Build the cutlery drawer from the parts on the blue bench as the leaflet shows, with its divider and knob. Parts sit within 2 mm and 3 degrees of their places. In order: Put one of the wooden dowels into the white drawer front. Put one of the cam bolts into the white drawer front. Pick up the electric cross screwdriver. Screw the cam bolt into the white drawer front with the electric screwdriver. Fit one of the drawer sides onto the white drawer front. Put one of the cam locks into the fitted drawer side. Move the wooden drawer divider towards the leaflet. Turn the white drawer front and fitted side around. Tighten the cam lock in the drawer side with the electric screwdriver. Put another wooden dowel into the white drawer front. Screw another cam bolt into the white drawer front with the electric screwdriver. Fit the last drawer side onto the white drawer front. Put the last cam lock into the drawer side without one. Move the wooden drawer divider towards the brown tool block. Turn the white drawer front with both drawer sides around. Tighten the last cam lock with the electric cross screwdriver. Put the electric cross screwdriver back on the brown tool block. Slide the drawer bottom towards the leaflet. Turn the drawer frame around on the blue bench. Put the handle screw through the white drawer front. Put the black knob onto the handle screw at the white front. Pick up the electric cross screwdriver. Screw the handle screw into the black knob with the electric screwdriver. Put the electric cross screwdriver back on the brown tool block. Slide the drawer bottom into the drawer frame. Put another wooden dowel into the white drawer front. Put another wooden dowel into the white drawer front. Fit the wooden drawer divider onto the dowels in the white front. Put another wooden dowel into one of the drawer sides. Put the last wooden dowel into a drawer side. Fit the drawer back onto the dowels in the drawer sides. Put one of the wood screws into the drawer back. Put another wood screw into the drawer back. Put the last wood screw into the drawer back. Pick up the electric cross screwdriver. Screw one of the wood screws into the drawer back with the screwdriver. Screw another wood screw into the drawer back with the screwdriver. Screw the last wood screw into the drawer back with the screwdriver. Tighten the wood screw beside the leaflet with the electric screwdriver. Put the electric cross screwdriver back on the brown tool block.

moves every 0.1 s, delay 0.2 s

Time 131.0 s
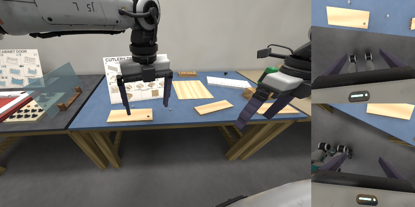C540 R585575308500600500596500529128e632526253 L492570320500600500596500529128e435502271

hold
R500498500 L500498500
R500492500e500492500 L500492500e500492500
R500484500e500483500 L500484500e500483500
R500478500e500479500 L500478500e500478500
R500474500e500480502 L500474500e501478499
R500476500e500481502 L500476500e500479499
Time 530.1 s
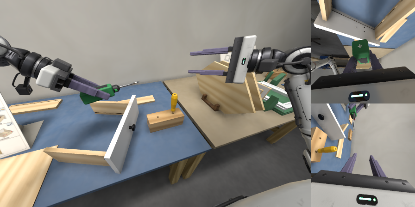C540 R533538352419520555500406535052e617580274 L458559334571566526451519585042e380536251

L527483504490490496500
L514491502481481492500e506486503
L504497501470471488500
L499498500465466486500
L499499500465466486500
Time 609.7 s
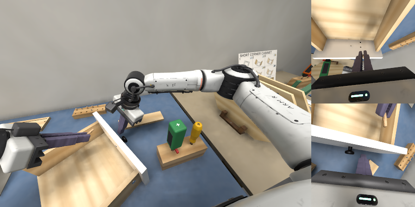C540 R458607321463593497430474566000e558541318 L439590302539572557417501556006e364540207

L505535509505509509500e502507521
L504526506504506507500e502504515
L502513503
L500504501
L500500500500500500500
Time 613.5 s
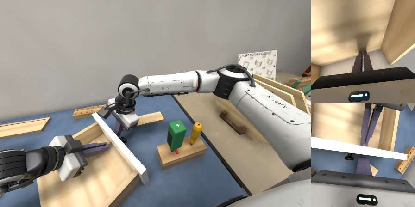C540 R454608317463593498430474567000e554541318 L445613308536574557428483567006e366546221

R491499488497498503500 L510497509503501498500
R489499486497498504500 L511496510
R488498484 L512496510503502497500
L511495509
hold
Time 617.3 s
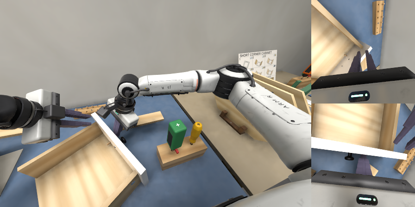C540 R454607317463593497430474567000e554541318 L430582321514580558482444581019e369528228

L480500526501510515500e508492516
L480501526501510515500
L480500527500511516500
L480500527499511516500
L480500526499511515500
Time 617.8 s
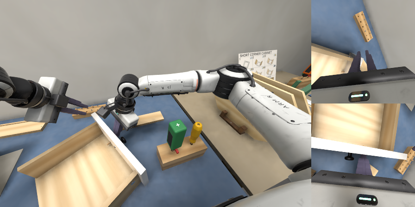C540 R454607317463593497430474567000e554541318 L420582336502581558516442580019e374525238

L480500526499511515500
L480500526499510515500
L481501526499510515500
L481503525498511515500
L483508522497511515500
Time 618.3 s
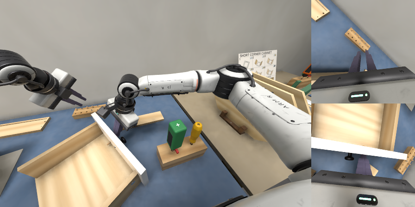C540 R454607316463593497430474567000e554541318 L409582350490582557547454575019e380524247

L484514520497511515500
L486520518497511515500e512503516
L487523517497510515500
L487524516496510515500
L487525515495511515500
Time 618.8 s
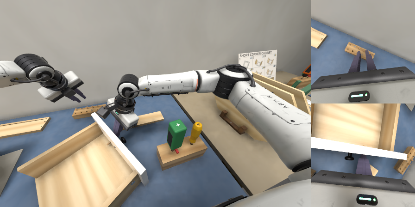C540 R454607317463593497430474567000e554541318 L400589362479581555573475564019e387526257

L488523514495510513500
L491519512496508511500
L495511507498504507500
L498503502500501502500
hold
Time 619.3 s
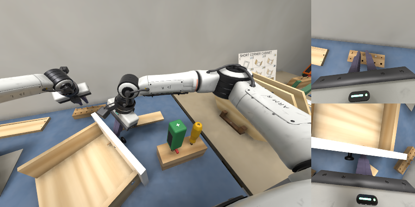C540 R454607316463593497430474567000e554541318 L394601370469579553586500551019e393531264

hold
hold
hold
hold
L499509503
L497517506
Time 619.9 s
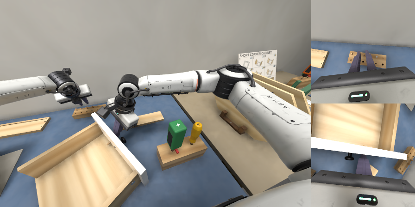C540 R454607316463593497430474567000e554541318 L394602370469579553586500551019e393531264

L497517505
L498512503
L500510501
L500509501
L500506501
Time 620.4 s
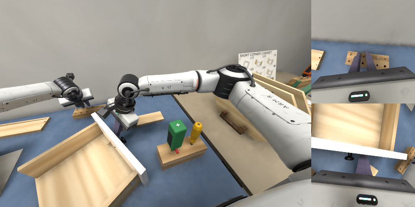C540 R454607317463593497430474567000e554541318 L393609372469579553586500551019e395536266

hold
hold
L500499500500500500481
hold
L500500500
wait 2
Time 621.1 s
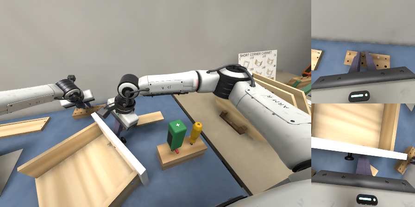C540 R454607316463593497430474567000e554541318 L393611372469579553586500551019e395536267

hold
hold
hold
hold
hold
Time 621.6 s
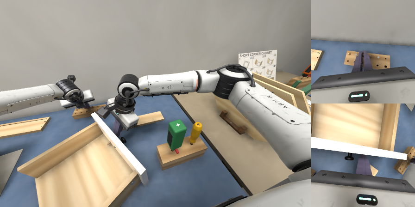C540 R454607316463593497430474567000e554541318 L393611372469579553586500551006e395536267

L500501500
hold
hold
L500493500
L500484500
L499480500
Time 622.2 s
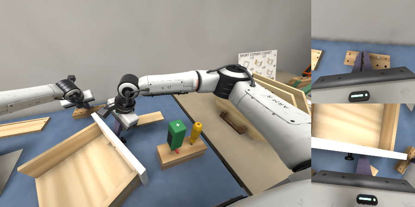C540 R454607316463593497430474567000e554541318 L393610372469579553586500551006e395536266

L500482498
L505484491502497495500
L510487483504493489500
L512487478505491486500
L513486476505491485500
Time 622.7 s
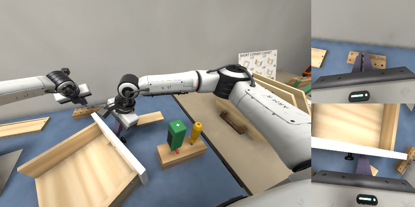C540 R454607316463593497430474567000e554541318 L395600368472579554583492555006e390531262

L514485475505491485500
L514486475504491485500
L514486476504491485500e484494476
L514486475504491484500e485495476
L514486475503491484500
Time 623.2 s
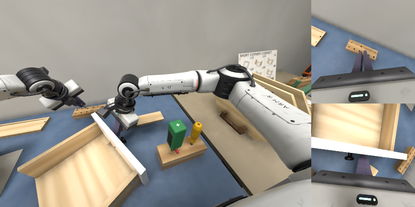C540 R454607316463593497430474567000e554541318 L402592354485580558566465566006e380527249

L514485475502491484500
L514485476502491484500
L514486475502491484500
L514486475501491484500
L514485475500491484500
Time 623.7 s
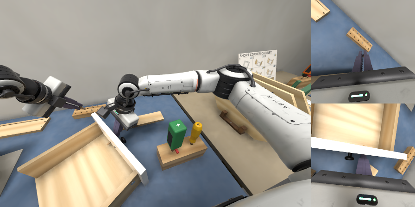C540 R454607316463593497430474567000e554541318 L410584340499579561540445573006e372527235

L514485475500491484500
L514485476500491484500
L514485476499491484500
L514485475499492483500
L514486475499492483500e496501476
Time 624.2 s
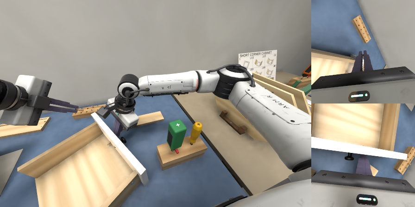C540 R454607316463593497430474567000e554541318 L417576327512578562508437577006e368529223

L514488476498492484500
L514493479497492484500
L513500482497492484500
L512508485497492484500
L512515488497492484500
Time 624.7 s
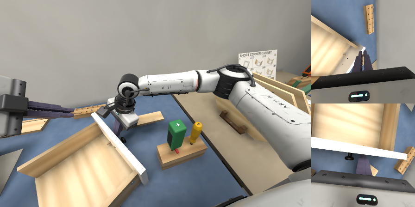C540 R454607316463593497430474567000e554541318 L425571314526574562476443578006e365531211

L512522491496493484500
L511527493495493483500
L511529494495493483500
L510529494495493484500
L510529493495493485500
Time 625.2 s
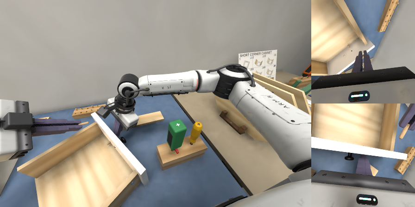C540 R454607316463593497430474567000e554541318 L431583309539569561449461577006e364538205

L511528494494493484500
L511529494493493484500
L510528494494494485500
L509526494494494486500
L507522495495495488500
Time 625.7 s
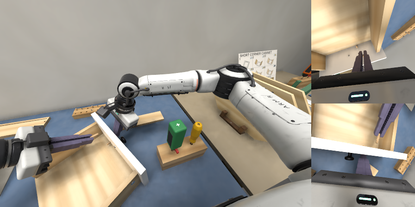C540 R454607316463593497430474567000e554541318 L437599306551563559432488572006e364543203

L504513498497497493500
hold
L501500499
hold
hold
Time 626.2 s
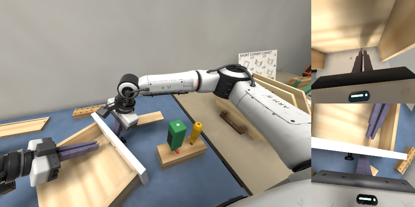C540 R454607316463593497430474567000e554541318 L439605304555559558427500569006e364545203

hold
hold
L507499503e499497508
L514498505e500496516
L513498505e500497513
L508499505501500499500
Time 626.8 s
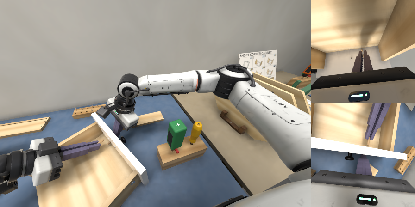C540 R454607316463593497430474567000e554541318 L442604305555560558428500569006e364544206

L505499504
L504500504
hold
hold
hold
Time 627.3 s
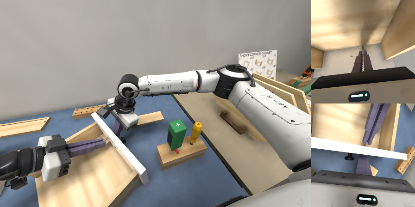C540 R454607317463593497430474567000e554541318 L445604307556559559427500569006e364544209

R498500498499499501500 L503499503
R496500495498499502500 L505498505501501499500
R494499492498499502500 L507498507502501499500
R492499490498499502500 L509497508
R491499488497498503500 L510496509503500498500
R490499486 L510496510
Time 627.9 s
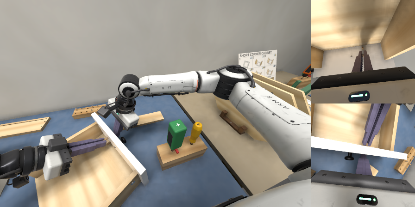C540 R454607317462593497430474567000e554542318 L446604308556558559428500569006e364544211

L509496509
R490499486
hold
R491499487
R492499488 L506496505502501499500
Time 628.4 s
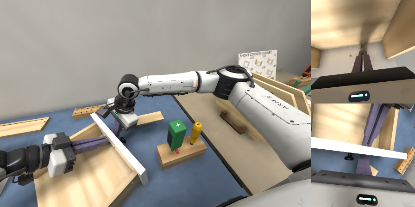C540 R454607316462593497430474567000e554542318 L447604309556558559427500569006e365544213

R496499494499498502500 L504498504501501500500
R501500500500500500500 L502500502499501501500
R502501501500500499500
L501500501
R500500501
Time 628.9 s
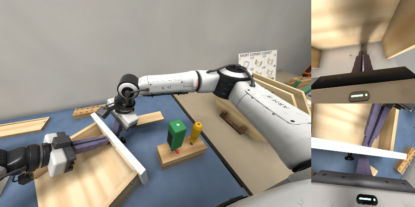C540 R454607317463593497430474566000e554541318 L447604310556558559428500569006e365544214

hold
L501500501500500500516
hold
hold
hold
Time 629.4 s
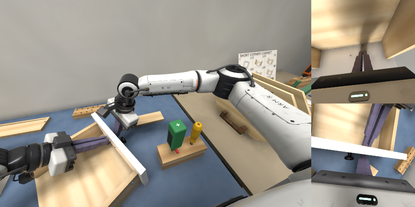C540 R454607317463593497430474566000e554541318 L447604310556559559428500569006e365544214

L499500501
hold
R502500501500501500540 L499500499
R509500509500502499540 L495498495
R518500519499503498540 L491496490
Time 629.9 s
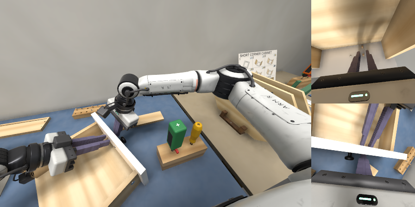C540 R454607317463593497430474567000e555541318 L447604310556558559428500569022e365544213

R526500527498507494540 L490495488
R531500531497512491540 L491496490
R532501532497514490540 L494498494
R533501533498515489540e504488499
R533500533498515489523e501488499
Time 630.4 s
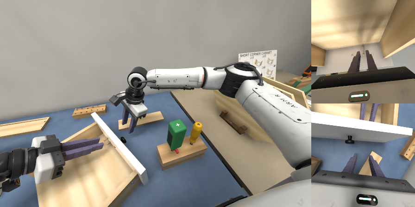C540 R469607331474596498440485578067e560539318 L443602305556558559428500569022e364544205

R533500532498515489500e497493500
R533501532499514489500
R531500531500514489500
R527500527500512491500
R521500521500510493500
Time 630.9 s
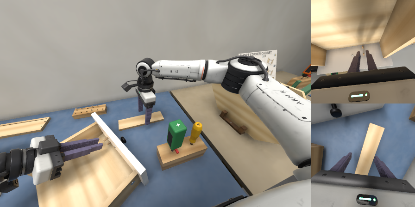C540 R487607349494600500462498593090e559535318 L443602305556559559428500569022e364544205

R512500512
hold
R500500500501500499500
hold
hold
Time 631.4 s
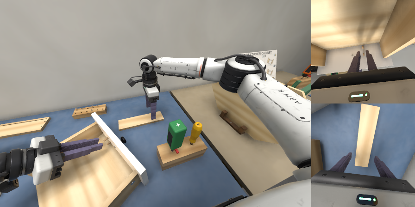C540 R493607354500600500471500596090e558535318 L443602305556559559428500569022e364544205

hold
hold
R500511500
R500521500
R500526501
R500525501500500501500
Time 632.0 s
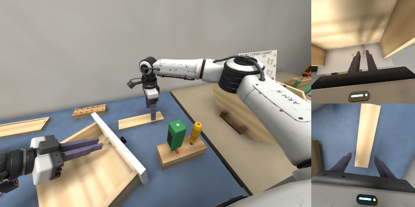C540 R493612354500600500471500596090e558537318 L443602305556559559428500569022e364544205

R500519500
R500512500
R500505500
hold
hold
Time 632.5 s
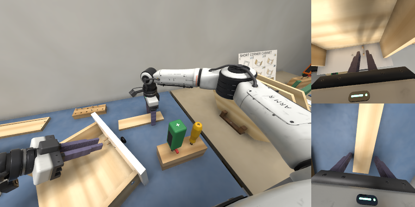C540 R492621354500600500471500596090e558541318 L443602305556559559428500569022e364544205

R500500500500500500460
R500500500500500500460
R500500500500500500460
R500500500500500500460
R500500500500500500490
R500500500500500500490
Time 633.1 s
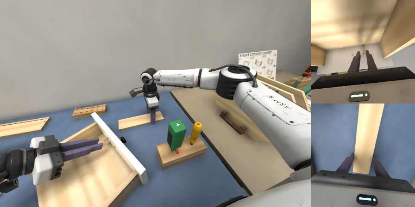C540 R493621354500600500471500596068e558541318 L443602305556559559428500569022e364544205

R500500500500500500490
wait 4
R500489500 L495493499503505503518
R500478500 L490485497506510506500
R500471499500498501500 L487480496508512508500
R501470497499495502500 L487479496509513508500
R502469495499490504500 L488479496509514507500
R502468493499485505500 L487479496509514507500
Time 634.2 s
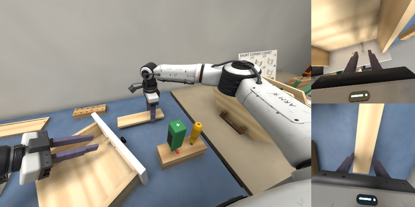C540 R493611354499600500468500595068e560536318 L438595304559558556439487578040e365543199

R503468492499483506500 L487479496510514508500
R503470491499483506500 L486480496510514508500
R503470491500484506500 L487479496510514507500
R502470491500484506500 L487479496510514506500
R499472491500484506500 L487479496510513506500
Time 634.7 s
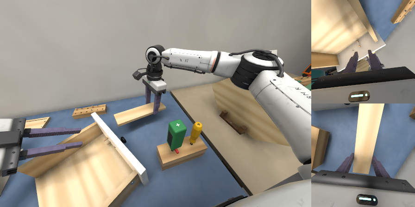C540 R494595350489599497442496582068e569531316 L431584301565557550465465587040e365542196

R493476491501484506500 L486479497511513507500
R485481488501483506500 L486480496511513507500
R479485487501483506500 L487480496511514506500
R474488486502484506500 L487479496511514505500
R472491486502485507500 L487479496511513505500
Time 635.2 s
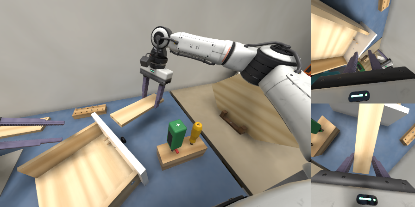C540 R490581344480598494421487559068e570528316 L423572299570556544492444583040e365541196

R471491486502484508500 L490481497511513506500
R471491486503484508500 L494484499511513506500
R471491486503484507500 L501488502512513505500
R471490486503484507500 L508491504512513504500e500495512
R471490486503485507500 L516495506512513504500e500493514
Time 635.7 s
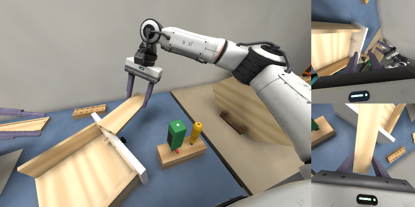C540 R474576337470595492409474532068e563529317 L418562298575554538518428567040e364540199

R472491486504485508500e487498500 L521497508512512504500e500496515
R472490486504485508500e486498500 L523500509512512504500
R472489486505485508500 L524500509513512504500
R471491486505485508500 L524500509513512503500
R472491486505485508500 L524500508512512503500
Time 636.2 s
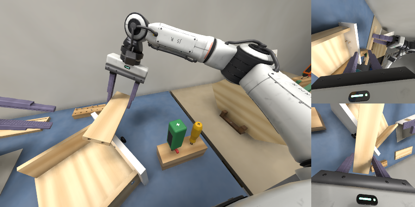C540 R458571329460591488408460501068e555529317 L428560302579552531538417542040e364538208

R474491487505487507500 L522499508511511503500
R479492489504489506500 L518500507510509502500
R488495494 L510500504506505501500
R496499498500498501500 L503499501502502500500
hold
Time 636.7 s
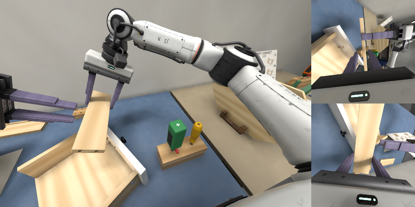C540 R445567322452587486417450475068e547529316 L440560306583550525548413515040e365538217

L500500500
hold
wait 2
L510506503
L519513506
L524516507
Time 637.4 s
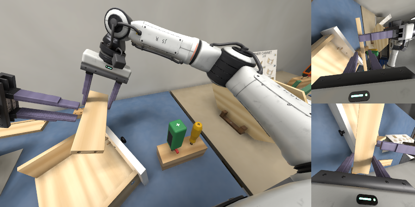C540 R445567322452587486417450475068e547529316 L440560306583550525548413514040e366538218

L523515507
L518511505
L511507504
L505503502
hold
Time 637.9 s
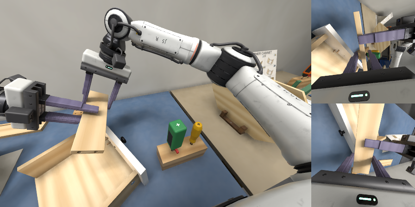C540 R445567322452587486417450475068e547529316 L452567309583550525548413514040e367540224

hold
L500500499501500501460
hold
L500500500500500500500
hold
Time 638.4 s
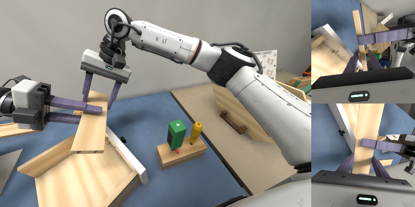C540 R445567322452587486417450475068e547529316 L453567309583550525549414514040e367540224

hold
hold
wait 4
R500499500500500500518
hold
hold
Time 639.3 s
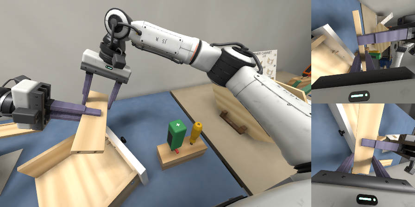C540 R445567322452587486417450475068e547529316 L452567310583550525548413514015e367540224

hold
hold
hold
R503495500
R509486502
R512479504
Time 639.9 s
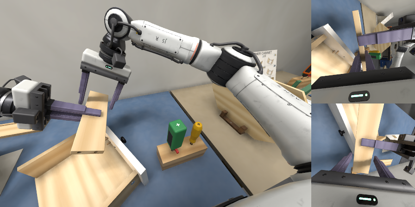C540 R445566322452587486417450475086e548529316 L453568310583550525548414514015e367540224

R512477504
R509484502 L500500500
R504493501
hold
hold
